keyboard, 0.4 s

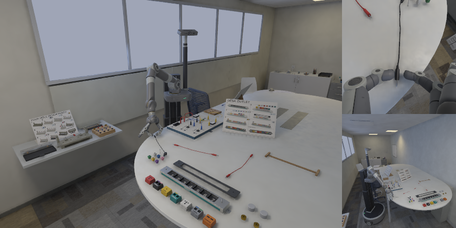R -158 780 1584, 12 81 -57, -95 -8 -31, 21, tips 0 -23 158, 30 125 157, 0 21 160, -30 124 157. Base. Camera 798, -1 35 94, 100 2 0

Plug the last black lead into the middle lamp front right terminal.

> f8 x9 thumb 0 4 0 middle 0 -5 0
